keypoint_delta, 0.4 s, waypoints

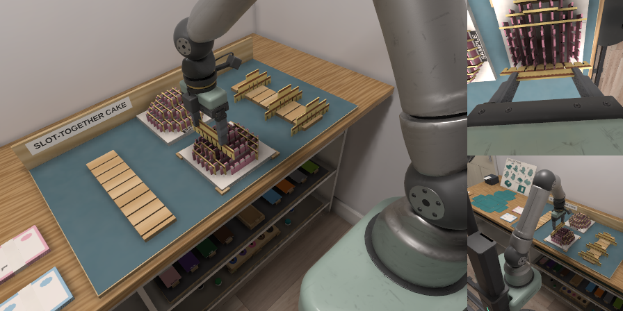R -95 477 595, 0 100 0, 66 0 -75, 89. Base. Camera 600, -5 69 72, 100 8 0

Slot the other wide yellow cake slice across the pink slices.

R501539500504500495496500504
